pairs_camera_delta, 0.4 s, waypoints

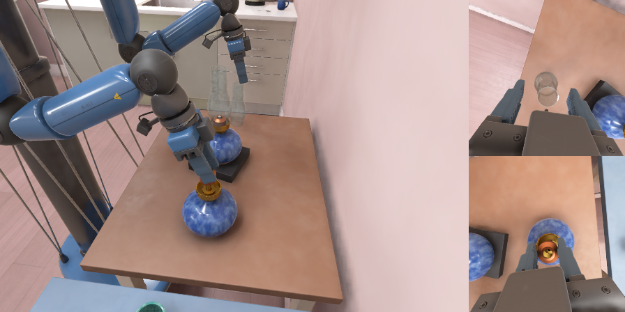R -52 30 560, 35 74 57, -7 63 -77, 35. L 28 -279 905, 23 75 62, 4 63 -77, 72. Base. Camera 552, 2 -77 -63

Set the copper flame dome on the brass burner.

R: position x=+0 y=+19 z=+13 rotation rx=+0.0 ry=+0.3 rz=-0.4 grip=-6 | L: position x=+0 y=+0 z=+0
